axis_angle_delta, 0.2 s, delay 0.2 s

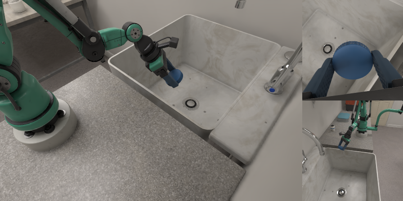R 340 -160 929, 42 -39 -82, -70 -71 -2, 54. Camera 35 -388 1274, 43 47 -77, 70 -72 -4

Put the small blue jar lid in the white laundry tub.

position: 7.1 0.3 -6.8; rotation: 0.20 0.36 0.91 11.6; gripper: 5.1
